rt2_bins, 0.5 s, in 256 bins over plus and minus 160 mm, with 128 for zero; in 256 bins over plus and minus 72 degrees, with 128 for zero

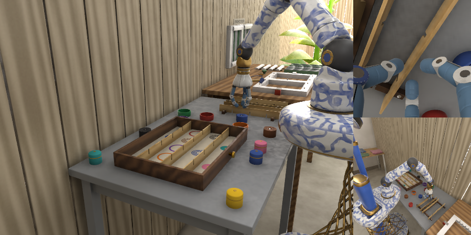R 366 -352 54, 0 0 -100, 28 96 0, 25, tips 0 -21 147, 17 10 147, -18 10 147. Base. Camera 343 1056 458, 22 -92 -32, -97 -23 -2

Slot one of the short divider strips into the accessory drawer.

0 128 128 117 128 128 129 216 128 127 129 129 129 129 127 129 129 128 128 128
